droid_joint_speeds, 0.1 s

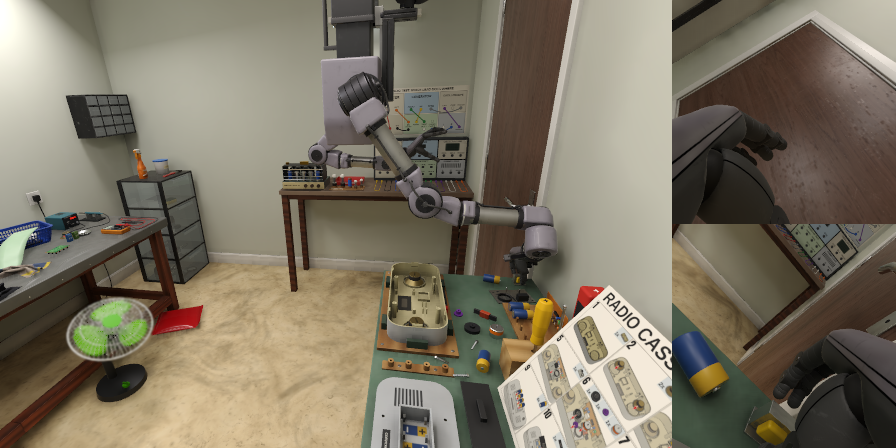R joints 28 4 58 51 -84 -103, 540 -170 31, 16 17 -97, -7 98 16, 40, tips 15 19 124, 23 74 126, 5 75 125, -11 40 66, -27 38 60. L joints -52 10 140 10 30 0, 311 270 381, 98 -14 -16, -17 -4 -98, 96, tips 15 12 123, 26 -105 124, 5 -106 125, -16 -106 122, -40 -102 103. Torso joints 587. Base. Camera 169 -1213 590, -20 91 -35, 98 19 -4

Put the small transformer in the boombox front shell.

[0.01, -0.01, -0.06, 0.00, 0.04, -0.04, 0.58, 0.000, 0.000, 0.000, 0.000, 0.000, 0.000, 0.000, 0.000, 0.000, 0.000, 0.000, 0.000, 0.000, 0.000, 0.000, -0.01, 0.01, 0.00, 0.02, 0.01, -0.02, 0.00, 0.000, 0.000, 0.000, 0.000, 0.000, 0.000, 0.000, 0.000, 0.000, 0.000, 0.000, 0.000, 0.000, 0.000, 0.000, 0.000, 0.000, 0.000, 0.00]
